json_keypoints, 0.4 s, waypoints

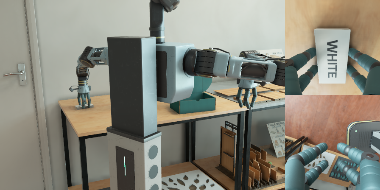R 414 -238 141, 0 0 -100, -100 7 0, 15, tips 19 -16 131, 19 16 131, -19 16 131, -19 -16 131. L 211 763 17, 0 0 -100, 32 95 0, 52, tips 18 34 131, 19 -35 131, -19 -34 131, -19 34 131. Base. Camera -981 -877 545, 71 67 -23, 68 -73 -3
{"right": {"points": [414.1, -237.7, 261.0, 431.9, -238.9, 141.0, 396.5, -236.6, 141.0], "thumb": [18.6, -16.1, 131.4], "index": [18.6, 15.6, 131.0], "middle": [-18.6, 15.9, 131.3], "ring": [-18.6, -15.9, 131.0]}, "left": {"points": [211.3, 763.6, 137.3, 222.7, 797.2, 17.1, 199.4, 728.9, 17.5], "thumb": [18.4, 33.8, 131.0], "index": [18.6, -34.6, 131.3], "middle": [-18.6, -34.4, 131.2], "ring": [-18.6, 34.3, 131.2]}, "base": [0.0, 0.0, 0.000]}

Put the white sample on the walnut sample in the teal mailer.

{"right": {"points": [413.8, -238.4, 260.9, 431.8, -239.5, 140.9, 396.0, -237.1, 140.9], "thumb": [18.6, -16.3, 131.5], "index": [18.6, 15.9, 131.1], "middle": [-18.6, 16.7, 132.0], "ring": [-18.6, -16.2, 131.4]}, "left": {"points": [211.6, 763.7, 135.9, 219.4, 788.8, 15.8, 202.9, 737.7, 16.0], "thumb": [18.4, 11.3, 125.0], "index": [18.6, -0.3, 120.3], "middle": [-18.6, 0.0, 120.2], "ring": [-18.6, 0.8, 120.2]}, "base": [-0.1, 0.4, -0.001]}
